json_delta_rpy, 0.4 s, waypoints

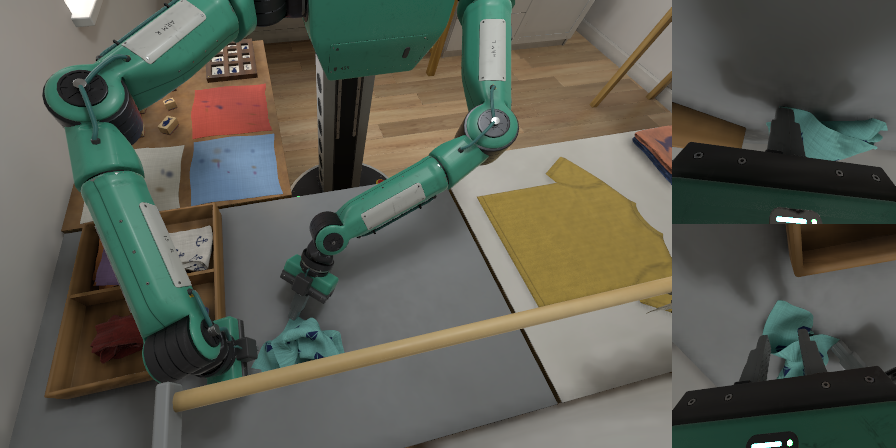R 705 -397 74, 0 25 -97, -100 0 0, 34. L 617 -307 17, 47 -48 -74, 70 71 -2, 0. Base. Camera 826 -283 719, -50 15 -85, 24 97 3

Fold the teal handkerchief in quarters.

{"right": {"position": {"x": 0.2, "y": -0.3, "z": -0.3}}, "left": {"position": {"x": -9.6, "y": 5.9, "z": 0.8}, "rotation": {"roll": 0.1, "pitch": 0.2, "yaw": 0.2}}}
